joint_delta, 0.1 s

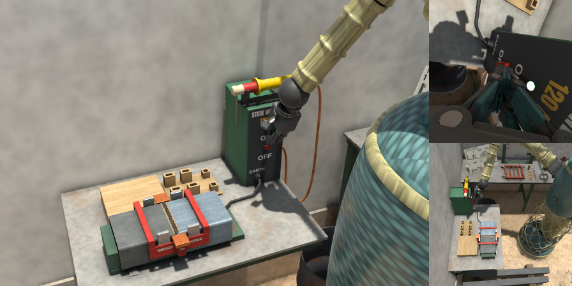R joints 132 42 3 110 -117 -27 12, 715 -505 197, 38 -19 -91, 82 -40 42, 0. Torso joints 769. Base. Camera -63 582 1049, 58 -61 -55, -73 -69 -1

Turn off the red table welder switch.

R492503504497492499505501 B500500500
